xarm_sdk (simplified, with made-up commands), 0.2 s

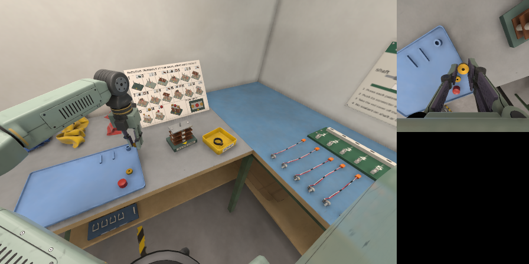R 723 -46 897, 0 0 -100, -53 -85 0, 22. Base. Camera 229 -43 1318, 65 -39 -65, -52 -86 0
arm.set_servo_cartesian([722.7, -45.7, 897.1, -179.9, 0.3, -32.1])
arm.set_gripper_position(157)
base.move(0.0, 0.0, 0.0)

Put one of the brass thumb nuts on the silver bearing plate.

arm.set_servo_cartesian([721.8, -80.2, 916.1, -179.9, 0.3, -6.1])
arm.set_gripper_position(61)
base.move(-0.1, 0.0, 0.0)
